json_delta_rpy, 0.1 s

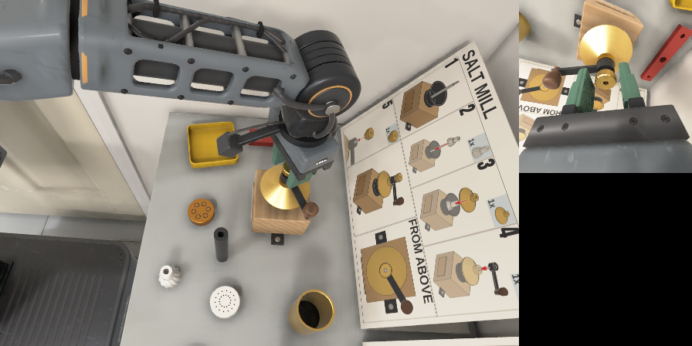R 669 159 931, 0 0 -100, -50 87 -1, 35. Camera 596 -111 1380, 5 49 -87, 100 5 8

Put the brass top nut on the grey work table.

{"arm": {"rotation": {"roll": 0.0, "pitch": 0.0, "yaw": -0.1}, "grip": 0.00}}
